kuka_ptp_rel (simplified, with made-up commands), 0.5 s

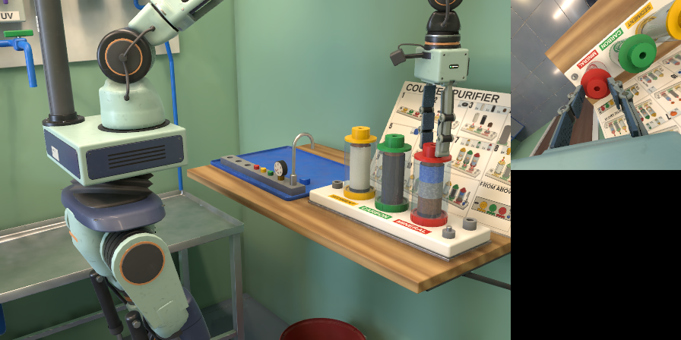R joints 29 49 -23 69 18 67 150, 487 -410 203, -1 0 -100, 39 92 0, 51. Torso joints 428. Base. Camera -385 -1095 479, 52 80 -29, 83 -56 -3

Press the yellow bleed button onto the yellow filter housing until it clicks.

PTP_REL {A1 -1.43, A2 -4.30, A3 -0.08, A4 1.29, A5 -1.64, A6 2.67, A7 -2.66}
